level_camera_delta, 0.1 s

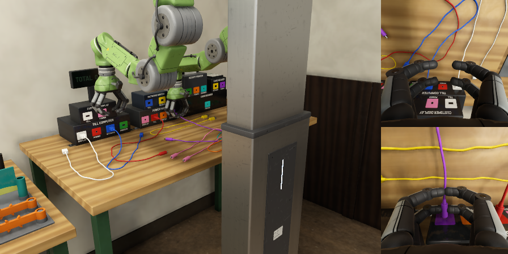R -74 450 1547, 2 100 -2, -76 0 -66, 0, tips 18 -6 130, 18 7 131, -18 10 127, -18 -11 127. L -307 332 1195, 0 100 0, -75 0 -66, 24, tips 18 20 131, 18 -20 130, -18 -20 130, -18 20 131. Base. Camera 477, -1 31 95, 100 2 0

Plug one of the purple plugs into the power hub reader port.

R496497505500500500500t500526475i500462458m500465469r500535469 L500500500500500500501t500500500i500500500m500500500r500500500 B500500500
